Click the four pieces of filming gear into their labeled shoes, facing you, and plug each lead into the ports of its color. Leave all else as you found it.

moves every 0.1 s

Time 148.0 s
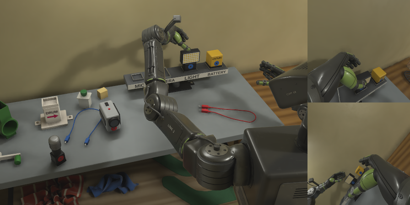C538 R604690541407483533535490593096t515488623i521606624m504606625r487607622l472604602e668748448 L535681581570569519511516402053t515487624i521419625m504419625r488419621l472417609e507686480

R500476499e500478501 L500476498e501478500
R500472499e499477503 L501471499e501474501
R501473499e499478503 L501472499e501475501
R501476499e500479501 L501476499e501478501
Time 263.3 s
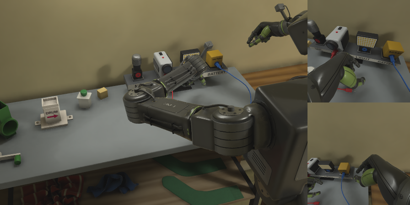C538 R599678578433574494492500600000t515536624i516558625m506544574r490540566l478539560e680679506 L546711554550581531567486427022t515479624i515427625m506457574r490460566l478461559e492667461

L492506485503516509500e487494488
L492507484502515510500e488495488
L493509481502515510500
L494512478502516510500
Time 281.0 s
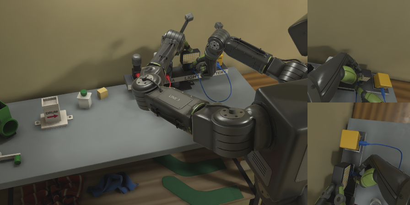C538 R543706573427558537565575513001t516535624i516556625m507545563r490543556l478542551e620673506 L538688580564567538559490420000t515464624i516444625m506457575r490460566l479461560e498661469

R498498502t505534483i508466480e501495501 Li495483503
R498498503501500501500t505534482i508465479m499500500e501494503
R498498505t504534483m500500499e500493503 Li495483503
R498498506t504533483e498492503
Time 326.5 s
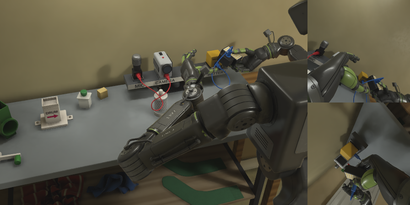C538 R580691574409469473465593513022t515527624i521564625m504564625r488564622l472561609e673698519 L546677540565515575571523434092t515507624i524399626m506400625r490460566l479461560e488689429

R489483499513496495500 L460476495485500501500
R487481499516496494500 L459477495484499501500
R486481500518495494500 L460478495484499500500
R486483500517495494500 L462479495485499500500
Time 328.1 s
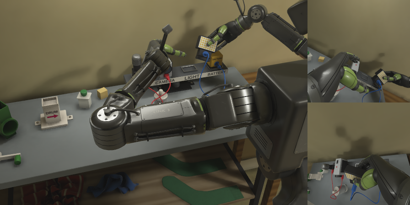C538 R555680579424547455480549585022t515527624i521564625m504564625r488564622l472561609e654674535 L517664537564541565572499430092t515507624i524399626m506400625r490460566l479461560e476651418

R486498504517495494500
R485498504518495494500
R485498503518495494500t500527491l502498499
R485498503518496494500
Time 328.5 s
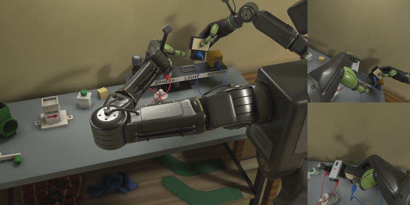C538 R548680581433565464476527593022t515526624i521564625m504564625r488564622l472561609e648670536 L518664537564541565572499430092t515507624i524399626m506400625r490460566l479461560e476651418

R485499503517496494500
R486502504517495494500
R488508503515495494500l501500500
R490514502513497495500
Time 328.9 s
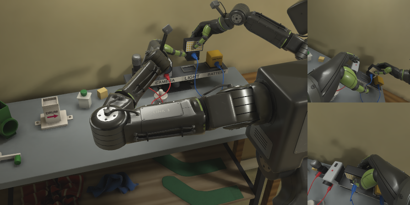C538 R542683584442578477471506596023t515526624i521564625m504564625r488564622l472561609e642667536 L518664537564541565572499430092t515507624i524399626m506400625r490460566l479461560e476651418

R494518500508498498500e496505498
R499520500e500507498
R502513500500500500500
hold
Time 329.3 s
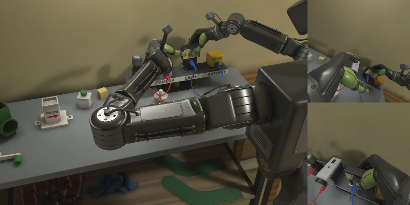C538 R540691584444581482470500595023t515526624i521564625m504564625r488564622l472561609e642670535 L518664537564541565572499430092t515507624i524399626m506400625r490460566l479461560e476651418

hold
hold
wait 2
L502499500
R502498500
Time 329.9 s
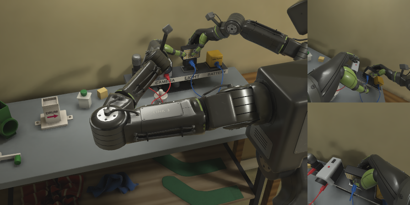C538 R540691584444581482470500595023t515526624i521564625m504564625r488564622l472561609e642670535 L518664537564541565572499430092t515507624i524399626m506400625r490460566l479461560e476651418

L502498499
R502497499
hold
R502498499
Rt501531488i500483493m500491496
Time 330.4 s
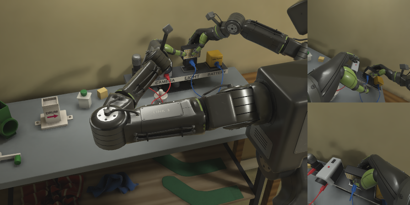C538 R540691584444581482470500595022t515526624i521564625m504564625r488564622l472561609e642670535 L518664537564541565572499430092t515507624i524399626m506400625r490460566l479461560e476651418

R501504499500501500500t503538483i499478491m500489495r500494498l501499500
R500509499499502501500t503539482
R500511498l501498500
R501509499i501477491m501489496
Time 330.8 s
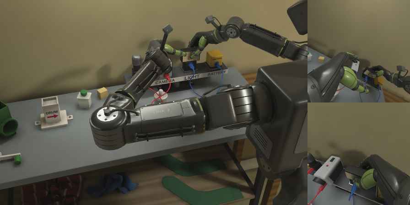C538 R540695584443580482471501596022t516527624i519564625m503564625r487563621l472560609e642672534 L518664537564541565572499430092t515507624i524399626m506400625r490460566l479461560e476651418

R501511499
R501517498
R500524498
R500530498t503539482i497479491
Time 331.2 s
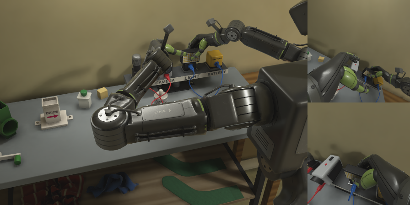C538 R540697584441579483471499596021t518527624i523564625m504563625r488563621l473560609e642674534 L518663536564541565572499430092t515507624i524399626m506400625r490460566l479461560e476651418

R500521498
R500508499
R500501500
R500495500
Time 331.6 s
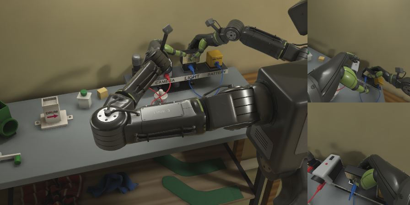C538 R540697584443580482471500596022t517527624i520564625m504564625r487563621l472560609e642674534 L518664537564541565572499430092t515507624i524399626m506400625r490460566l479461560e476651418

R501494499
hold
hold
hold
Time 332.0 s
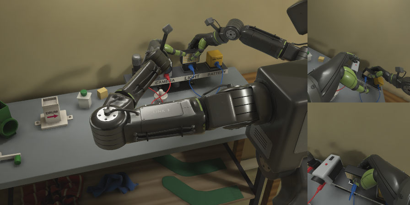C538 R540696584443580482471501596022t516527624i519564625m503564625r487564621l471560609e642673534 L518664537564541565572499430092t515507624i524399626m506400625r490460566l479461560e475651418

R501496499t503532487i501482494m501491496r501496499
R501498499t501513497i500493498m500496499r500498500l501500500
Rt500499500i499501500m500501500r500501500l500501500
Rt500497500i499503500m500503500r500503500l500503500
R501499499t500496500i500504500m500505500r500505500l501504500
Rt500486500i500516500m500515500r500512500l502521500
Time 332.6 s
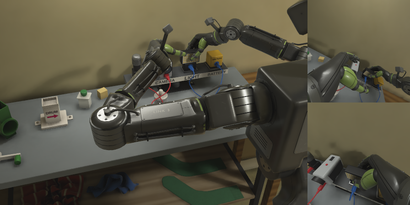C538 R539696584443580482471501596029t516524624i519568625m503568625r487567622l471563609e641673534 L518664537564541565572499430092t515507624i524399626m506400625r490460566l479461560e476651418

Rt499484500i501517500m500517500r500516500l501520500
Rt499489500i501512500l501515499
Rm501505500r500508500l501507499
Ri501501500l501504500
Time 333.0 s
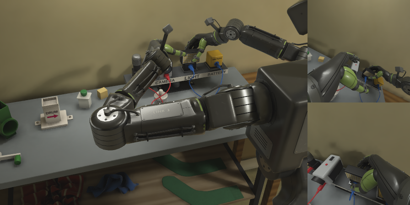C538 R539696584443580482471501596060t515509624i520584625m504584626r487583622l472584609e641673534 L518664537564541565572499430092t515507624i524399626m506400625r490460566l479461560e476651418

Rl500503500
R502498499
R504491500
R506483501r501500500
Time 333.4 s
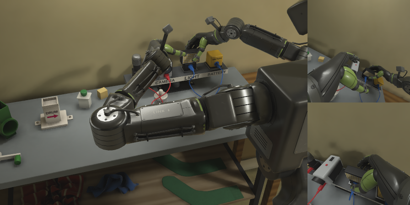C538 R540694584443580482471501596060t515509624i521584625m504584626r487585622l472587609e642673534 L518664537564541565572499430092t515507624i524399626m506400625r490460566l479461560e476651418

R509475501e505487506
R513472501e509485507
R521470499
R528471494
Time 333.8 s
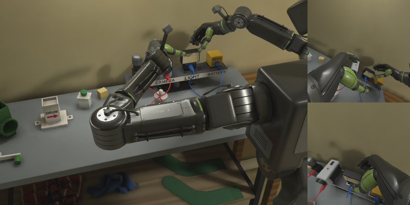C538 R547683584443580482471501596060t515509624i521584625m504584626r488585622l472587609e647668536 L518664537564541565572499430092t515507624i524399626m506400625r490460566l479461560e476651418

R534474490
R537478488
R534482489
R527486490
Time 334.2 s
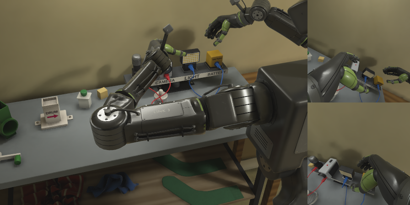C538 R561674580443580483472500596060t515509624i521584625m504584626r488585622l472587609e660667538 L518663537564541565572499430092t515507624i524399626m506400625r490460566l479461560e476651418

R515492494
hold
hold
hold
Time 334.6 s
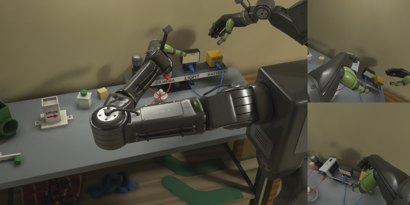C538 R563673579443580482471501596060t515509624i521584625m504584626r488585622l472587609e663667538 L518664537564541565572499430092t515507624i524399626m506400625r490460566l479461560e476651418

hold
hold
hold
hold
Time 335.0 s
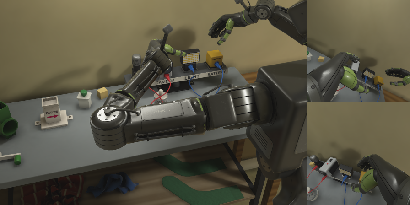C538 R563673579443580482471501596060t515509624i521584625m504584626r488585622l472587609e663667538 L518664537564541565572499430092t515507624i524399626m506400625r490460566l479461560e476651418

hold
hold
hold
hold
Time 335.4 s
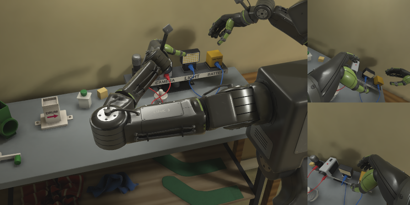C538 R563673579443580482471501596060t515509624i521584625m504584626r488585622l472587609e663667538 L518664537564541565572499430092t515507624i524399626m506400625r490460566l479461560e476651418

done
